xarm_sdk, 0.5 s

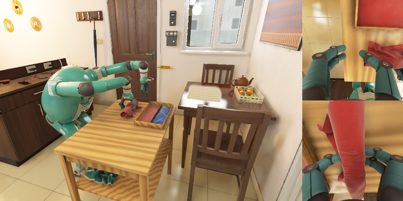R 543 -33 794, 0 -1 -100, -100 -2 0, 36, tips 0 -29 130, 12 27 131, -12 21 129. L 601 175 868, 1 0 -100, -1 -100 0, 32, tips 0 25 145, 12 -24 147, -12 -24 146. Base. Camera 1073 -1063 1356, -29 87 -39, 95 31 -1
right.set_servo_cartesian([543.4, -32.7, 794.3, 179.8, -0.4, -88.9])
right.set_gripper_position(245)
right.move_thumb(0.0, -29.1, 129.5)
right.move_index(11.5, 27.4, 131.0)
right.move_middle(-11.5, 21.5, 129.4)
left.set_servo_cartesian([600.5, 175.2, 867.9, -180.0, -0.6, -0.3])
left.set_gripper_position(215)
left.move_thumb(0.0, 24.8, 145.3)
left.move_index(11.5, -24.2, 146.6)
left.move_middle(-11.5, -24.0, 146.2)
base.move(0.0, 0.0, 0.0)

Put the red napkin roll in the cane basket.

right.set_servo_cartesian([544.4, -33.6, 807.0, 179.0, 0.1, -89.2])
right.set_gripper_position(147)
right.move_thumb(0.0, -21.3, 127.1)
right.move_index(11.5, 18.1, 128.2)
right.move_middle(-11.5, 18.7, 128.3)
left.set_servo_cartesian([600.5, 175.2, 868.0, -180.0, -0.6, -0.3])
left.set_gripper_position(216)
left.move_index(11.5, -24.3, 146.7)
left.move_middle(-11.5, -24.1, 146.2)
base.move(0.2, -0.2, 0.0)
